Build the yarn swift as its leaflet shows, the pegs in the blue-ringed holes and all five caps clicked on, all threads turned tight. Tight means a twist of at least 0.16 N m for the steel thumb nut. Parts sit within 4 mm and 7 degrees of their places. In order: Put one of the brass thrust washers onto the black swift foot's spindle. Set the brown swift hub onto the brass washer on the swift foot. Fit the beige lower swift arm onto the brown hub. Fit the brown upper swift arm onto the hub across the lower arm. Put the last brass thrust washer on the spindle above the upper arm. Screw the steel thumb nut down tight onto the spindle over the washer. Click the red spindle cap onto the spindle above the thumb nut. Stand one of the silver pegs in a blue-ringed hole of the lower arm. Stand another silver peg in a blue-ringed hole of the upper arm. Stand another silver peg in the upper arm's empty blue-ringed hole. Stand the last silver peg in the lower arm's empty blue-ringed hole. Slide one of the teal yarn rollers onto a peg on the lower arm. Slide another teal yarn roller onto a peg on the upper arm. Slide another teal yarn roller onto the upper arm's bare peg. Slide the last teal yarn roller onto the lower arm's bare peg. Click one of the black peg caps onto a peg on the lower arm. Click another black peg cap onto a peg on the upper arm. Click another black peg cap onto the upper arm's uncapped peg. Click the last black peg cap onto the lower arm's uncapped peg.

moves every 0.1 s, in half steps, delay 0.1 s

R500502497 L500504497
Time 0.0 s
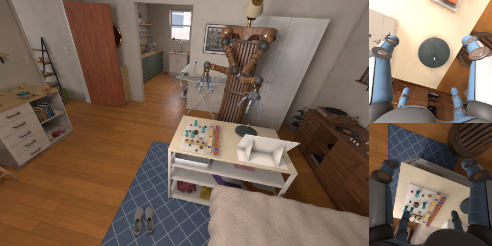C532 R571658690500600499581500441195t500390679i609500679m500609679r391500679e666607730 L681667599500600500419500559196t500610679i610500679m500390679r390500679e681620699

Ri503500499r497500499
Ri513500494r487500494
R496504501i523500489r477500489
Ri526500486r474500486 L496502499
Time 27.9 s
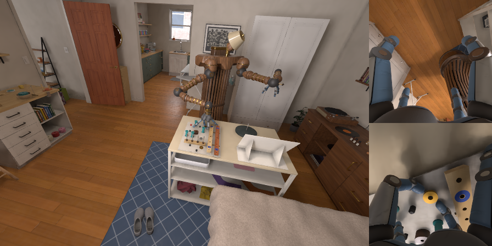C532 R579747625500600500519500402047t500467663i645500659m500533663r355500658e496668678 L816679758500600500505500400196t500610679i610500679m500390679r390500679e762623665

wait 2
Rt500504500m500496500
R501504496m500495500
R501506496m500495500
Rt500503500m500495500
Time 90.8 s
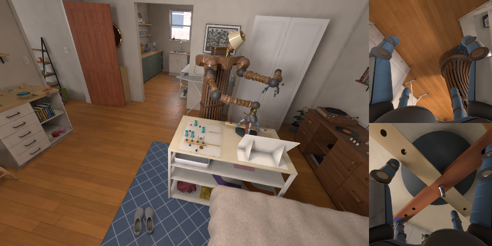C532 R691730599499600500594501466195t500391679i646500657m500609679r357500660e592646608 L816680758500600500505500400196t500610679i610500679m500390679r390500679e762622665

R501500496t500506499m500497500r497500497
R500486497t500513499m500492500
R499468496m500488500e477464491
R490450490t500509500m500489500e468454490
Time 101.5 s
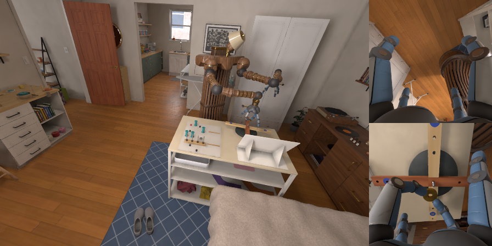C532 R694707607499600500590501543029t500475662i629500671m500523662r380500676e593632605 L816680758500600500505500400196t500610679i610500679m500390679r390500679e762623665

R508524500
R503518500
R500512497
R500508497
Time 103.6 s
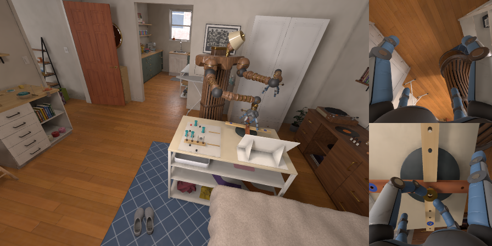C532 R694720608500600501590500543029t500475662i629500671m500523662r380500676e593638606 L816680758500600500505500400196t500610679i610500679m500390679r390500679e762623665

R501524496
R501526496
R501526496
R500522497e487492499
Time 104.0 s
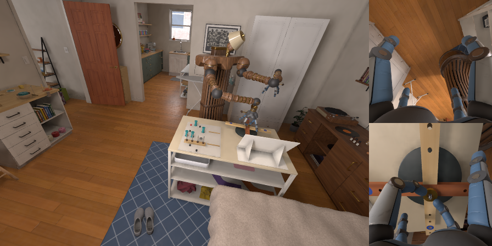C532 R694725608500600501590500543029t500475662i629500671m500523662r380500676e593641607 L816680758500600500505500400196t500610679i610500679m500390679r390500679e762623665

R500518497e486486497
R500514497
R503512497
R501508496
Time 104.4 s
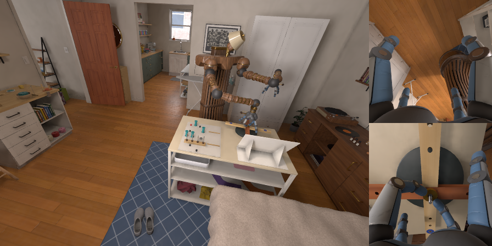C532 R694727608500600501590500543029t500475662i629500671m500523662r380500676e594642607 L816680758500600500505500400196t500610679i610500679m500390679r390500679e762622665

hold
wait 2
R501504499t500503498m500496498
Rt500501500m500499500
Rt500499500m500501500
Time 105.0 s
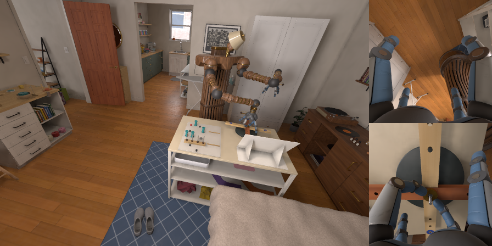C532 R694728608500600501590500543029t500475662i629500671m500523662r380500676e594642607 L816680758500600500505500400196t500610679i610500679m500390679r390500679e762622665

Rt500498500m500502500
R501500496t500497500m500503500
R501498496t500492500i508500495m500508500r488500493
R501492496i511500491m500508500r485500490
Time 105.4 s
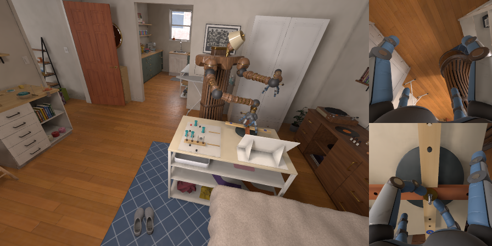C532 R694727608500600501590500543034t500472662i629500671m500526662r379500675e594642607 L816680758500600500505500400196t500610679i610500679m500390679r390500679e762622665

R500484497i508500494r485500490
R500480497i505500496r486500490
R499482496i505500496r489500491
R500486494i505500496r493500494
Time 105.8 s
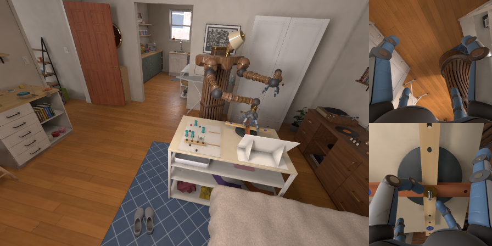C532 R694723608500600501590500543047t500466662i635500667m500533662r360500663e593640607 L816680758500600500505500400196t500610679i610500679m500390679r390500679e762622665

R501492496i505500496
R501498496i505500496r498500498
Ri505500496
R500502497i505500496r499500499
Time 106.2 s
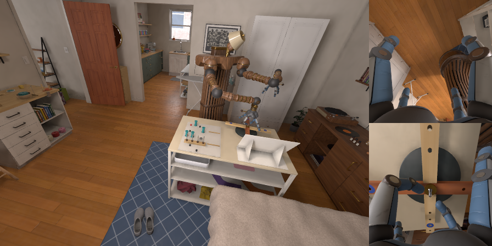C532 R694721608500600501590500543047t500466662i640500663m500533662r355500658e593639606 L816680758500600500505500400196t500610679i610500679m500390679r390500679e762622665

Ri505500495
Ri504500496
Ri505500496
Rt500497503i504500497m500504503r501500502
Rt500482513i494500504m500520513r510500508
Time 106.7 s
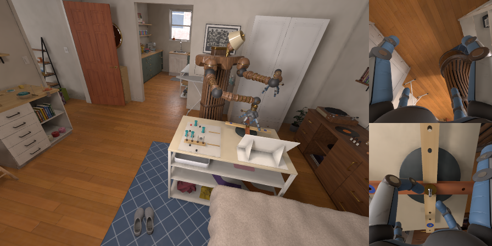C532 R694721608500600501590500543047t500466662i644500659m500533663r354500657e593639606 L816680758500600500505500400196t500610679i610500679m500390679r390500679e762622665

Rt500458518i478500514m500547519r523500516
Rt500440513i470500517m500561513r531500518
Rt500451504i475500512m500554503r524500512
Rt500468497m500532496r514500505
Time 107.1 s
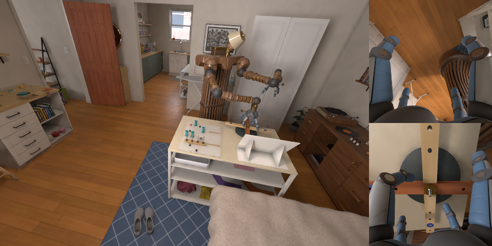C532 R694721608500600501590500543156t500412682i619500675m500588683r381500676e593639606 L816680758500600500505500400196t500610679i610500679m500390679r390500679e762622665

Rt500485497m500514497r506500502
hold
Rt500497499
Rt500500499
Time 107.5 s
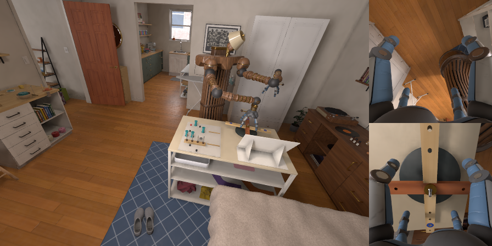C532 R694721608500600501590500543195t500390679i610500679m500610679r390500679e593639606 L816680758500600500505500400196t500610679i610500679m500390679r390500679e762622665

R500494494t500511500i494500500m500494500r506500500
R497476494t500513500i488500500m500489500r512500500
R483460491t500511501i489500500m500489500r512500500e465458493
R459452484t500507500i489500499m500490499r511500499e445450493
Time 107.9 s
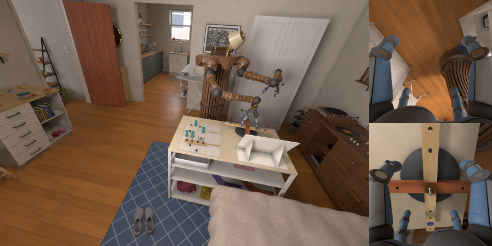C532 R693717608500600501590500543180t500401679i601500679m500601679r400500679e591636606 L816680758500600500505500400196t500610679i610500679m500390679r390500679e762622665

R432456474t500505500i489500500m500490500r511500500e419452495
R413466468t500504500i489500500m500489500r512500500
R400480464500502500500t500505500i488500500m500488500r513500500
R396492463t500507500i489500500m500489500r512500500e387476516
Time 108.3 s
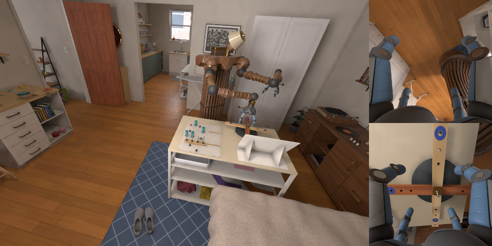C532 R677707603500600500590500543160t500408679i587500679m500588679r414500679e573631606 L816680758500600500505500400196t500610679i610500679m500390679r390500679e762623665

R397502464501502501500t500508500i488500500m500489500r512500500e387476522
R397506464501504501500t500508500i488500500m500488500r512500500e390480528
R396510463t500509500i488500500m500488500r512500500e389482533
R397514461501502501500t500509500i488500500m500488500r512500500e394484538
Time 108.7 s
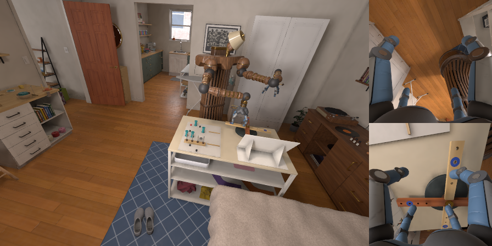C532 R654707596500600500591500541135t500418679i572500679m500573679r429500679e552629611 L816680758500600500505500400196t500610679i610500679m500390679r390500679e762623665

R397516461501504501500t500509500i488500500m500488500r512500500e394486543
R397514464t500509500i488500500m500488500r512500500e394484549
R397514464500502500500t500511500i488500500m500488500r512500500e398484553
R396514463500504500500t500512500i488500500m500488500r512500500e404484556
